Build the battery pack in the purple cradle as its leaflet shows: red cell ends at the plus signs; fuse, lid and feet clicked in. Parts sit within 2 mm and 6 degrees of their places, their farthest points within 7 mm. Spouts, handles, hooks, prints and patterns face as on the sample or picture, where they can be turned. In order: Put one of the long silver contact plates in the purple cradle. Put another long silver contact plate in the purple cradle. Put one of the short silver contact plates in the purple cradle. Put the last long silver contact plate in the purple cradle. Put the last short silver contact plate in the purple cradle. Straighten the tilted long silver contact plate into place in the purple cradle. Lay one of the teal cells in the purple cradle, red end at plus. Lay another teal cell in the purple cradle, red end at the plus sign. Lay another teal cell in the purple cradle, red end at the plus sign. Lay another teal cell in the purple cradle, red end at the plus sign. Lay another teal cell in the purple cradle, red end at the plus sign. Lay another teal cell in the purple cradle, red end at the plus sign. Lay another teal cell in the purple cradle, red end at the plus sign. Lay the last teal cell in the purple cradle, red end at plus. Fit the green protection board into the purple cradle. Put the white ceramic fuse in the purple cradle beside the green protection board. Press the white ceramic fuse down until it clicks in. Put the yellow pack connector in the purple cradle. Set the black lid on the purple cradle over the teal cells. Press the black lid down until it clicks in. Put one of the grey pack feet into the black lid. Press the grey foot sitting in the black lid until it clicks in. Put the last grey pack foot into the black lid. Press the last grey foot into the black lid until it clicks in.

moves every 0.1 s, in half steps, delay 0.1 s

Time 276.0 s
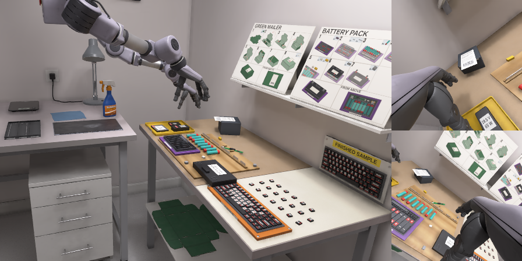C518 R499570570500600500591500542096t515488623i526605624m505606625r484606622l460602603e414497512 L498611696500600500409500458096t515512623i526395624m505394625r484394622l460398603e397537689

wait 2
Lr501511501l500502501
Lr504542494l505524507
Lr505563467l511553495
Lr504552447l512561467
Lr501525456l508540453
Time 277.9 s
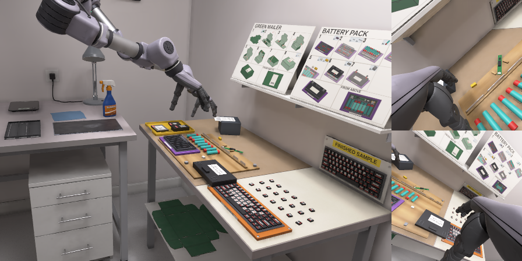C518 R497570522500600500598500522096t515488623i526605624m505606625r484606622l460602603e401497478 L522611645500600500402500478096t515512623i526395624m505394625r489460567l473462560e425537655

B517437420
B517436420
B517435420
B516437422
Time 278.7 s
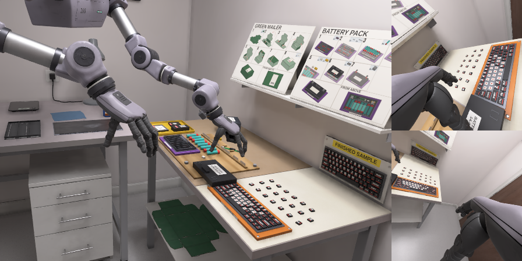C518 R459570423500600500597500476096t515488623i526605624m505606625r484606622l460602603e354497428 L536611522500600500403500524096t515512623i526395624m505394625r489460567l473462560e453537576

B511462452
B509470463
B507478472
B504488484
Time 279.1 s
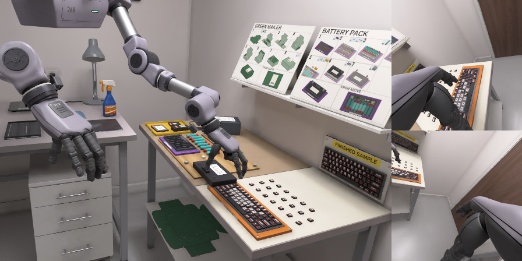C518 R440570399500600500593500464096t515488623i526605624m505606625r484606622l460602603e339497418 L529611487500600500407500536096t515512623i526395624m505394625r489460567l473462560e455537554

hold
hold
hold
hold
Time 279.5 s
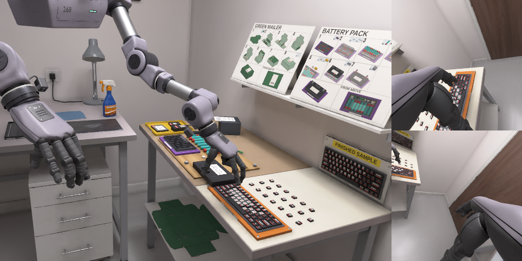C518 R438570397500600500593500462096t515488623i526605624m505606625r484606622l460602603e337497418 L528611483500600500407500538096t515512623i526395624m505394625r489460567l473462560e455537552

hold
hold
L504502505500498500500
L510504512499494496500
L519508523499492493500
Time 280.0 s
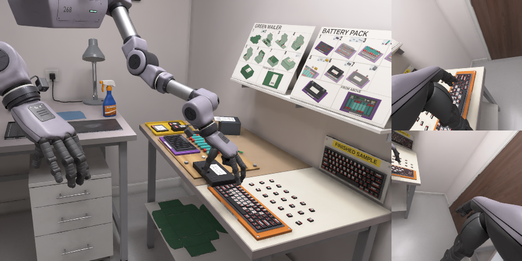C518 R438570397500600500593500462096t515488623i526605624m505606625r484606622l460602603e337497418 L529611484500600500407500537096t515512623i526395624m505394625r489460567l473462560e455537553

L525512534498488491500
L533512543497484487500
L538514552496480483500
L542516564495480481500
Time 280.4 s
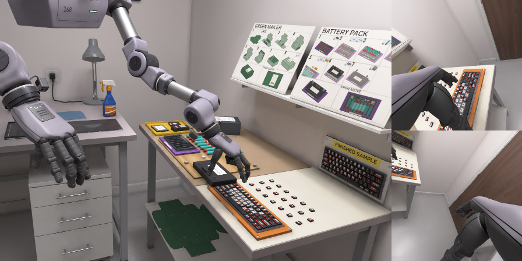C518 R438570396500600500593500462096t515488623i526605624m505606625r484606622l460602603e337497418 L535614491509600498404509527096t515512623i526395624m505394625r489460567l473462560e454540557

L546514571492480478500
L551510580491478474500
L552510587490478472500
L551506593488482471500
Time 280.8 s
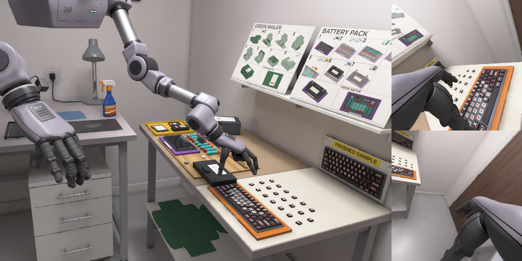C518 R438570396500600500593500462096t515488623i526605624m505606625r484606622l460602603e337497418 L546616507526596495404526511096t515512623i526395624m505394625r489460567l473462560e453544565

L545502595487486469500
L539496597483490467500
L534494597482496468500
L527492598483502473500
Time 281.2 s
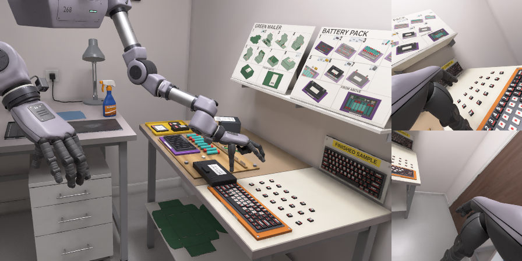C518 R438570396500600500593500462096t515488623i526605624m505606625r484606622l460602603e337497418 L556616527547587488412548498096t515512623i526395624m505394625r489460567l473462560e450550576

L518490594481508477500
L507488590482514481500
L498490588481518487500
L488494586485520494500e475512567
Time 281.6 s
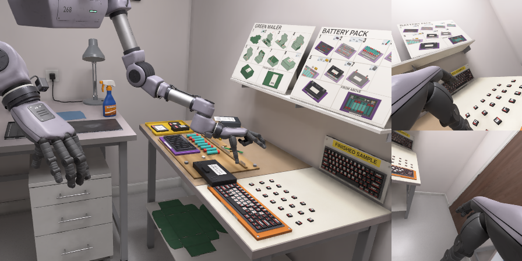C518 R438570397500600500593500462096t515488623i526605624m505606625r484606622l460602603e337497418 L560614546559576473420560498096t515512623i526395624m505394625r489460567l473462560e446553590

L478498583487522503500e474508569
L471502584491522510500e472506570
L465506586493520519500
L461510587496518527500
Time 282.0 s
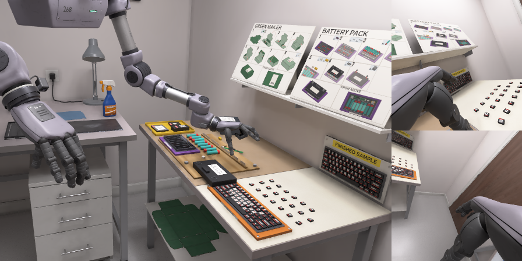C518 R438570397500600500593500462096t515488623i526605624m505606625r484606622l460602603e337497418 L555614564550576458418557506096t515512623i526395624m505394625r489460567l473462560e440555605

L458512590503512531500
L459512594505506535500
L457512598508500538500
L459506601512494537500
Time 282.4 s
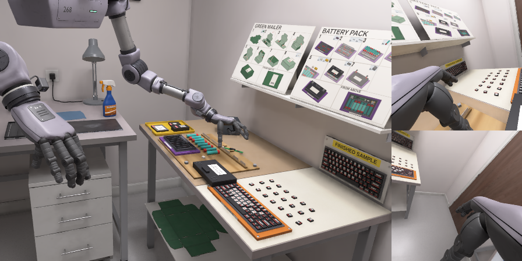C518 R438570396500600500593500462096t515488623i526605624m505606625r484606622l460602603e337497418 L545617583527586456408536514096t515512623i526395624m505394625r489460567l473462560e435553620

L462500602517488536500
L467496601517480533500
L471490600520476530500
L476484596522474523500
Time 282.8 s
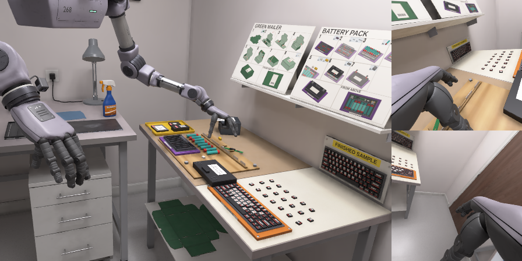C518 R438570396500600500593500462096t515488623i526605624m505606625r484606622l460602603e337497418 L536617606508595469401510506096t515512623i526395624m505394625r489460567l473462560e431548633

L482478588521472516500
L484474584520470512500
L489470574519470507500
L491468565518472503500
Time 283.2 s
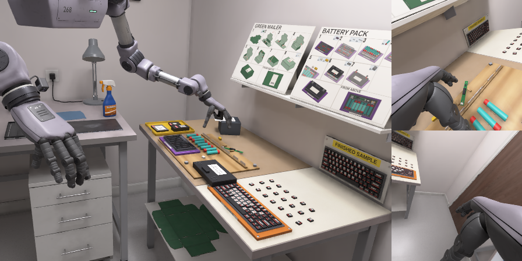C518 R438570397500600500593500462096t515488623i526605624m505606625r484606622l460602603e337497418 L532612625501599484401499486096t515512623i526395624m505394625r489460567l473462560e428543642

L493466558518474500500
L497468549514476498500
L499470543513480497500
L498474533512484495500
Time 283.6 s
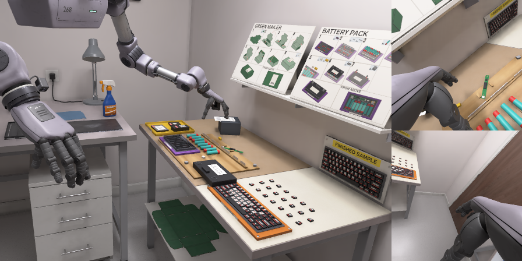C518 R438570397500600500593500462096t515488623i526605624m505606625r484606622l460602603e337497418 L531605637503600496405502468096t515512623i526395624m505394625r489460567l473462560e427540648

L498478525509486495500
L500486518505490496500
L502490512503494497500
hold
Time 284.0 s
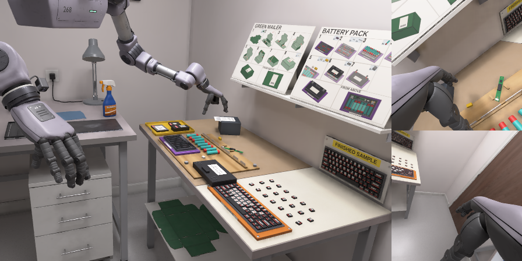C518 R438570397500600500593500462096t515488623i526605624m505606625r484606622l460602603e337497418 L531601643506600502409507460096t515512623i526395624m505394625r489460567l473462560e426538650

hold
L488512517t500499500i500501500m500501500
L476524540t500496501i500504501m500504500
L463534559t500493501i499507501m500508500
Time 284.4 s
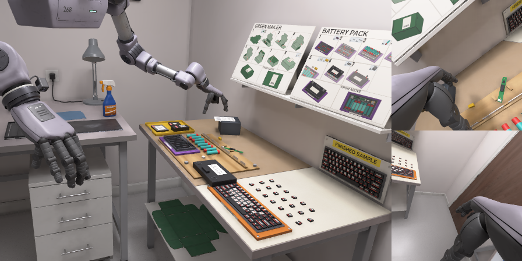C518 R438570396500600500593500462096t515488623i526605624m505606625r484606622l460602603e337497418 L529602645507600503409507459096t515511623i526396625m505394625r489460567l473462560e425536652

L463536565t500491501i499509501m500510500
L465534558500502500500t500489501i499510500m500511500
L472528547t500489500i499510500m500511500
L483516527t500489500i499510500m500511500
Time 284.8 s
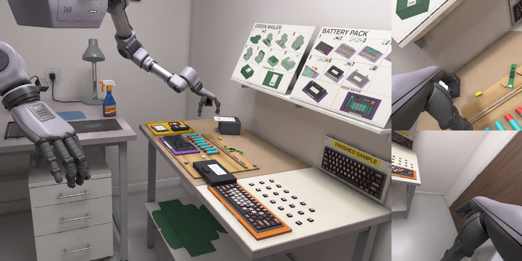C518 R438570397500600500593500462096t515488623i526605624m505606625r484606622l460602603e337497418 L522609658507600503409507460079t515500625i525407626m505406625r489460567l473462560e421531658

Lt500489500i499511500m500511500
Lt500489500i499511500m500511500
Lt500489500i499510500m500511500
Lt500490500i499510500m500511500
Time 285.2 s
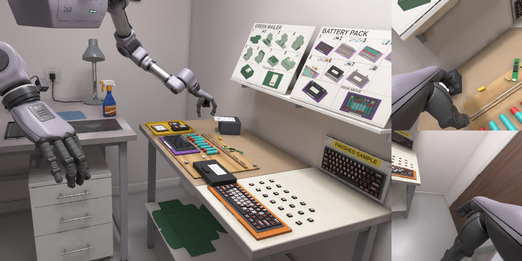C518 R438570396500600500593500462096t515488623i526605624m505606625r484606622l460602603e337497418 L521610660507600503409507460052t515487625i523420626m505420625r489460567l473462560e420530658

R500502500e500504500 L500502500t500490500i499511500m500511500
R500514500e500514500 L500514500t500491500i499511500m500512500e500514500
R500530500e500528500 L500530500t500490500i499506500m500511500e500530500
R500544500e498556507 L500544500t500490500i499506500m500505500e500544497
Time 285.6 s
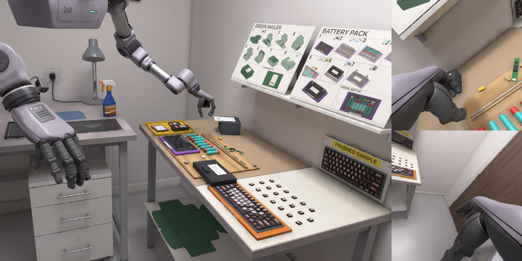C518 R437572397500600500593500462096t515488623i526605624m505606625r484606622l460602603e337501418 L521613660507600503409507460027t515476625i522433626m505434625r489460567l473462560e420534658

R500552500e497584518 L500552500t500496500i500505500m500503500e501552492
R501552502e497578515 L500550500t500498500i500502500e501550492
R501546502e499558508 L500546500t500493498i500505499m500505499r500500499l500500499e500546497
R502540499e502540499 L502540499t500498500i500501500m500501500e500542500
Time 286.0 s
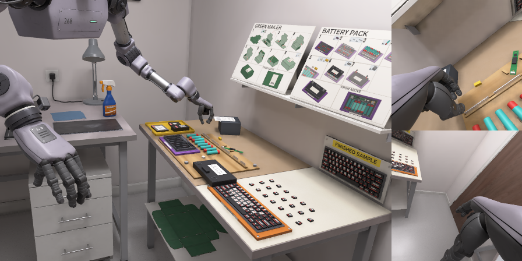C518 R437583397500600500593500462096t515488623i526605624m505606625r484606622l460602603e336516421 L521623660507600503409507460016t515469625i522438626m505438625r489460567l473462560e420544657

R502540499e500538497 L500540500i500501500e500542500
R500532500e503514487 L500532500i500499500e501534507
R500520500e506486479 L500520500e501522510
R500506500
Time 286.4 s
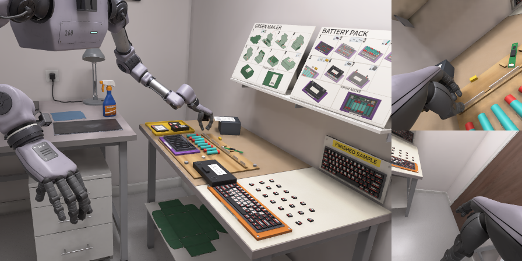C518 R438591397500600500593500462096t515488623i526605624m505606625r484606622l460602603e337519418 L521631660507600503409507460013t515467625i522439625m505439625r489460566l473462559e420551658

L500500500
hold
hold
L500504500
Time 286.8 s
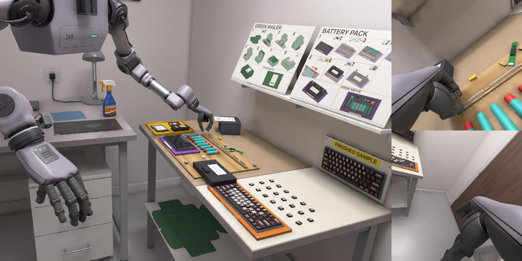C518 R438591397500600500593500462096t515488623i526605624m505606625r484606622l460602603e337518418 L521631660507600503409507460014t515468625i522439625m505439625r489460566l473462559e420551658

L501516502500498500500
L501528502500496500500
L502530499
L500524500
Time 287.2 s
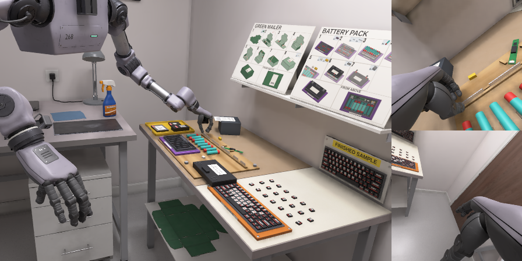C518 R438591397500600500593500462096t515488623i526605624m505606625r484606622l460602603e337518418 L521635660506600503409507458014t515468625i522439625m505439625r489460566l473462559e421555654

L500514500
hold
hold
hold
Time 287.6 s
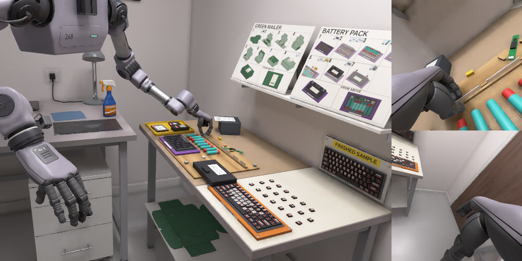C518 R438591397500600500593500462096t515488623i526605624m505606625r484606622l460602603e337518418 L521637660507600503409507458014t515468625i522439625m505439625r489460566l473462559e421557653

Lt500495500i500504500m500504500
Lt500494500i500505500m500505500
Lt500494500i500505500m500505500
Lt500494500i499506500m500506500
Lt500494500i499505500m500505500
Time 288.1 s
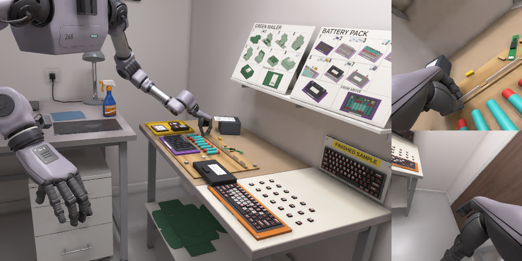C518 R438591397500600500593500462096t515488623i526605624m505606625r484606622l460602603e337518418 L521637660507600503409507458002t515461625i521444626m505445626r489460566l473462559e421557653

Lt500498499i500503499m500501499
Lt501490496i500504498m500504497r500500499
Lt502482493i499507497m500508495r500500497l500500497
L500496500t503478491i499510496m500511495
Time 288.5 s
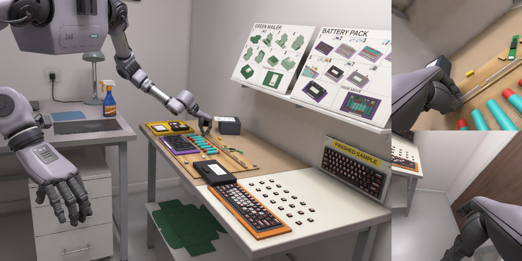C518 R438591397500600500593500462096t515488623i526605624m505606625r484606622l460602603e337518418 L521637660507600503409507458000t515459624i521446625m505446625r489460565l473462559e421557653

L500490500r500500497
L497476500r500500497l500500498
L492458496499500498500l500500498
L472456485495502497500r500500497l500500498
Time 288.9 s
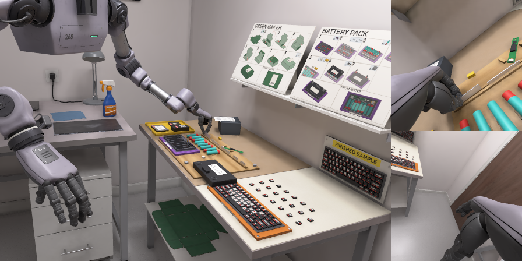C518 R438591396500600500593500462096t515488623i526605624m505606625r484606622l460602603e337518418 L520632660507600503409508458000t515458624i521446625m505447625r489460561l473462555e420552657

L443466469492504494500r500499497l500499498
L419482456489504493500
L409494451488504492500r500499498l500499498
L408500449485506492500
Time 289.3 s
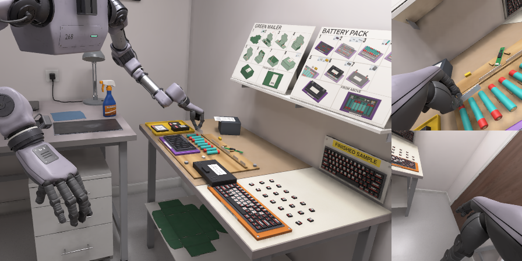C518 R438591397500600500593500462096t515488623i526605624m505606625r484606622l460602603e337518418 L505627651512599496409510460000t515458624i521446625m505447625r488459558l473461553e410541666

L407504447485506492500
L418508454486504493500r500499499l500499499
L439516465489504493500
L465516480
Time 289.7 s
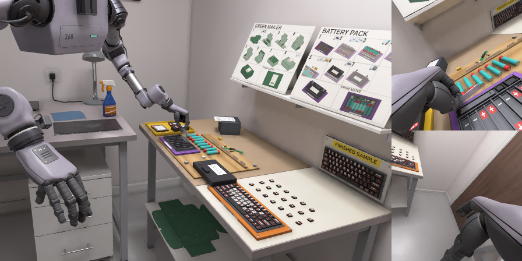C518 R437591397500600500593500462096t515488623i526605624m505606625r484606622l460602603e337518418 L489629642518598487408512462000t515458624i521446625m505447625r488458557l472460552e398538666

L484510493i499511495r500499499l500499499
hold
L500500500497500500500
hold
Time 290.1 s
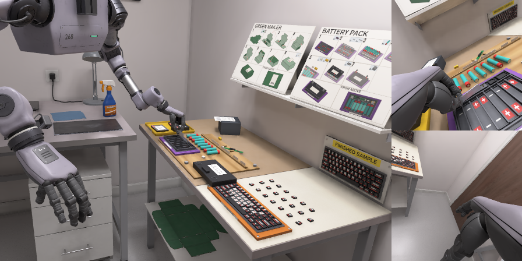C518 R438591397500600500593500462096t515488623i526605624m505606625r484606622l460602603e337518418 L487630640518597486408512463000t515458624i521446625m505447625r488457556l472460551e396538665

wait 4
L501500502
hold
L501500502
hold
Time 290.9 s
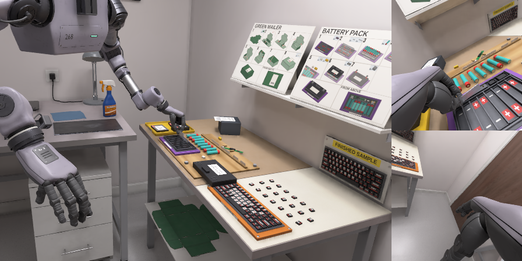C518 R438591397500600500593500462096t515488623i526605624m505606625r484606622l460602603e337518418 L487630641518597485408512462000t515458624i521446625m505447625r488457556l472460551e396538665

hold
L499506498503500497500
L496514498503498495500
L497512500502498496500
L504504505
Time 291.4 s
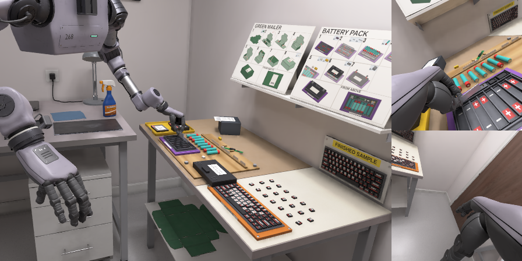C518 R438591396500600500593500462096t515488623i526605624m505606625r484606622l460602603e337518418 L487632641521597487409514462000t515458624i521446625m505447625r488457556l472460551e395541663

L505502506502500499500
L501504504503498500500
L498506501507498502500
L500506500511498507500
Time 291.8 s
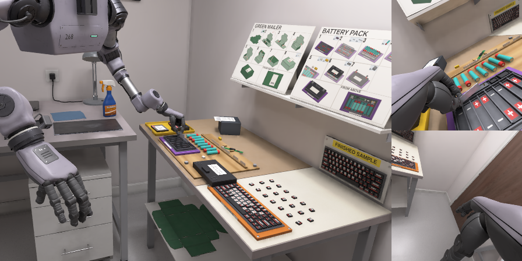C518 R438591396500600500593500462096t515488623i526605624m505606625r484606622l460602603e337518418 L487632641521597489409515462000t515458624i521446625m505448625r488457556l472460551e394542662

L500508497515498508500
L502510496516500510500
L502510496516500510500
L502508496515500508500
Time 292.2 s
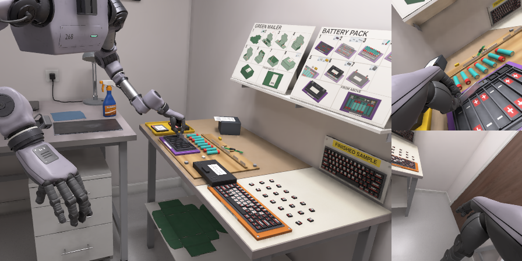C518 R438591397500600500593500462096t515488623i526605624m505606625r484606622l460602603e337518418 L487633641515599499408514463000t515458624i521447625m505447625r488457556l472460551e393547657

L501512494510500509500
L501516494506502508500
L500512497
L500508500
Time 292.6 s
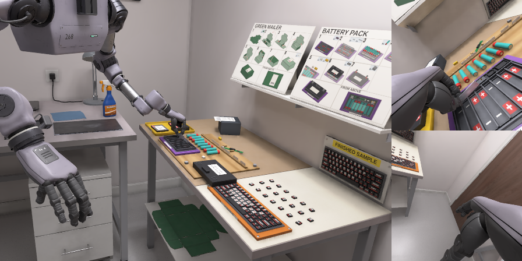C518 R438591397500600500593500462096t515488623i526605624m505606625r484606622l460602603e337518418 L488634640510599505407511464000t515457624i521446625m505447625r488457556l472460551e392550654

hold
hold
hold
L500502500
L500498500
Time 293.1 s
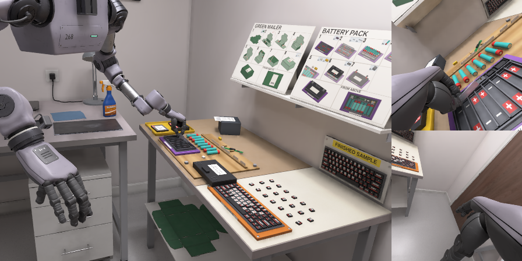C518 R438591397500600500593500462096t515488623i526605624m505606625r484606622l460602603e337518418 L488634641510599505407511464000t515457624i521446625m505447625r488457556l472460551e393550655

hold
L502498499
hold
hold
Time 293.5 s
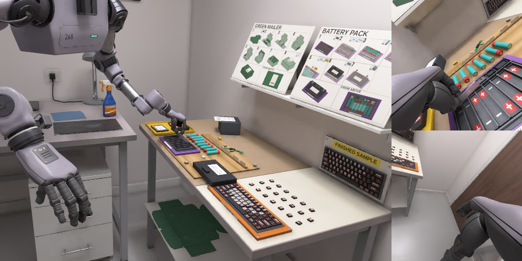C518 R438591397500600500593500462096t515488623i526605624m505606625r484606622l460602603e337518418 L488634640510599505407511464000t515457624i521446625m505447625r488457556l472460551e393550655

L500498500500496497500
L501498502502494493500
L501500502509496498500t502480491i499510496
L502502499514498504500
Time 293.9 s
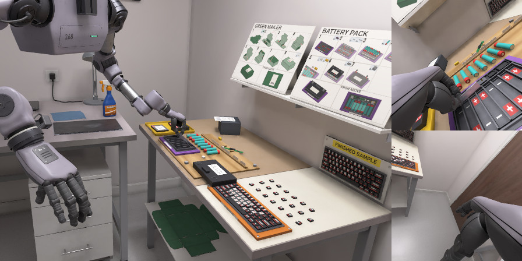C518 R437591396500600500593500462096t515488623i526605624m505606625r484606622l460602603e337518418 L488633641512599508408514462000t515458624i521446625m505447625r488457556l472460551e392551653

hold
L503502500504500502500
L501502502
hold
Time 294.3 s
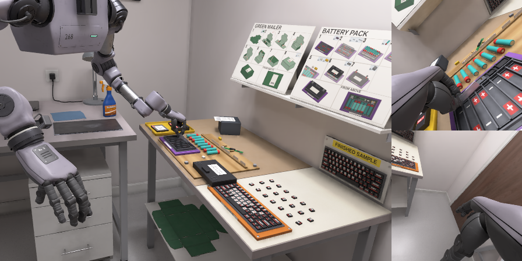C518 R438591397500600500593500462096t515488623i526605624m505606625r484606622l460602603e337518418 L488634640510599513408514463000t515457624i521446625m505447626r488457556l472460551e392553651

hold
L501502502504500502500
L500504500507500502500
L502506499508502504500
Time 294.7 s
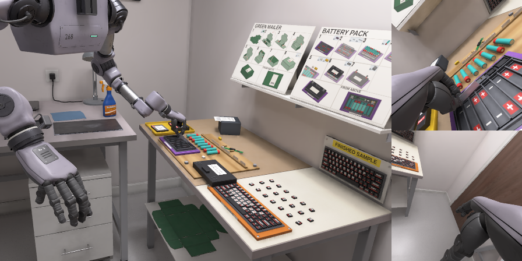C518 R438591397500600500593500462096t515488623i526605624m505606625r484606622l460602603e337518418 L488634640509598515408514463000t515457624i521446625m505447626r488457556l472460551e391554650

L502506499509502505500
hold
hold
hold
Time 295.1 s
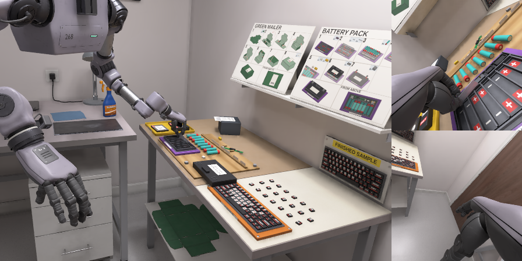C518 R438591397500600500593500462096t515488623i526605624m505606625r484606622l460602603e337518418 L488634640507598519407513464000t515457624i521446625m505447626r488457556l472460551e392556648

L500504500500504503500
L497504500498506504500
hold
hold
L500504500501502502500
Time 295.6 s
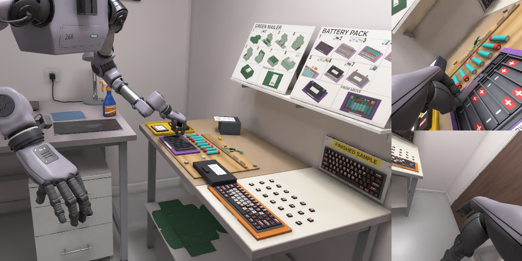C518 R438591397500600500593500462096t515488623i526605624m505606625r484606622l460602603e337518418 L488634640506598518406512467000t515457624i521446625m505447626r488457556l472460551e392555649

hold
L500504500500500500500
hold
hold
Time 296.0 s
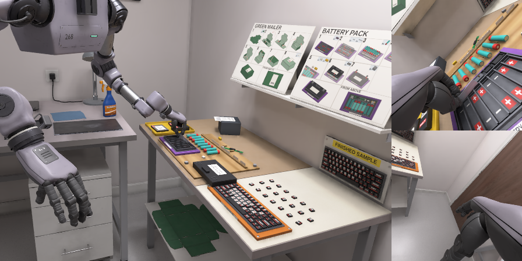C518 R438591397500600500593500462096t515488623i526605624m505606625r484606622l460602603e337518418 L488634640506598518406512467000t515457624i521446625m505447626r488457556l472460551e392555649

L498504501500498500500
L500504503
L500504503501498502500
hold
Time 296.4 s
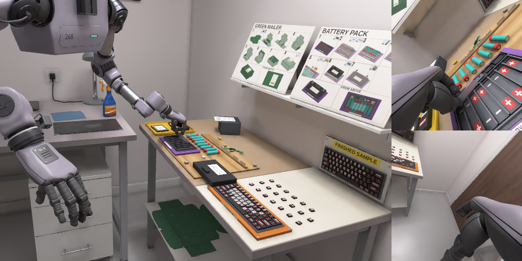C518 R438591397500600500593500462096t515488623i526605624m505606625r484606622l460602603e337518418 L488634640506598518407512467000t515457624i521446625m505447626r488457556l472460551e392555649

hold
L500502503t502485494i499508497m500508495
Lt500495498i500503499m500503498
L500500503t500501500i500499500m500499500
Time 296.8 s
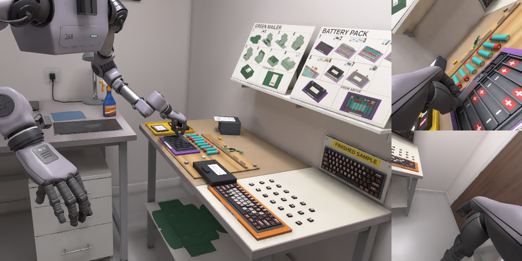C518 R438591397500600500593500462096t515488623i526605624m505606625r484606622l460602603e337518418 L488634640506598518407511466000t515458624i521446625m505446626r488457556l472460551e392555649

L498498501
Li500499500m500499500
Lt500500499i500499500m500499500
Lt500502500i500497500m500497500
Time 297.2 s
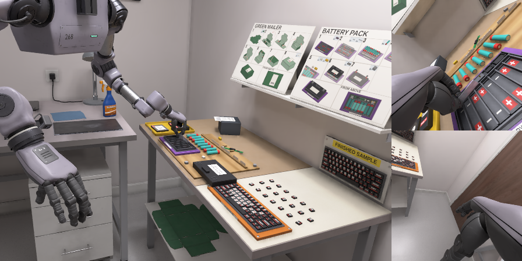C518 R438591397500600500593500462096t515488623i526605624m505606625r484606622l460602603e337518418 L487634641505598518407511466000t515459624i521444625m505445626r488457556l472460551e392555649

Lt500507500i501494500m500493500r500501503l500501502
Lt500508501m500494500r500501505l501502505
Li500497500r500501505l501503505
L501500502499500498500t500504500m500497500r500501506l500502506
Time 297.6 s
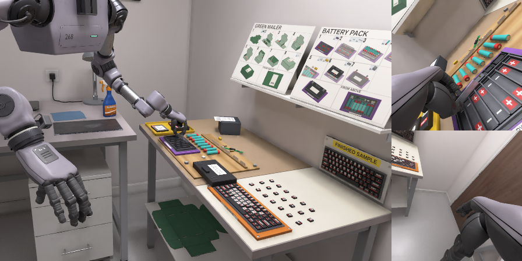C518 R438591397500600500593500462096t515488623i526605624m505606625r484606622l460602603e337518418 L487633641505598518407511466011t515466624i522438625m505440625r488458560l473462555e392555649

L505498496487498497500t500503500r500501505
L508496488471494496500t500503500r500501504l500500503
L511494485462492492500t500501500
L513492484461492491500t500499500m500501500r500500501
